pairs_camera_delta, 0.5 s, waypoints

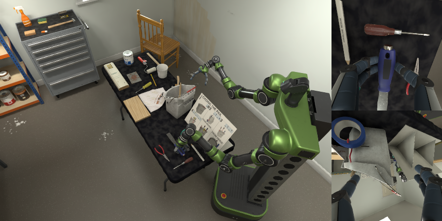R 290 -260 1956, -41 90 -14, 87 35 -34, 122, tips 0 -70 145, 12 69 147, -12 69 146. L 116 306 1688, 2 66 76, -87 39 -32, 31, tips 0 24 145, 12 -25 146, -12 -25 147. Base. Camera 1565, -1 -64 -77

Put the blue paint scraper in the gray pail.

R: position x=+15 y=+18 z=-192 rotation rx=-6.4 ry=-27.6 rz=-4.8 grip=-1 index index_x=+0 index_y=+0 index_z=+0 middle middle_x=+0 middle_y=+0 middle_z=+0 | L: position x=-63 y=+40 z=-172 rotation rx=-18.3 ry=-1.0 rz=-13.2 grip=-15 thumb thumb_x=+0 thumb_y=-20 thumb_z=-8 index index_x=+0 index_y=+18 index_z=-6 middle middle_x=+0 middle_y=+18 middle_z=-6 | base forward=+0 left=+0 turn_left=+0.0
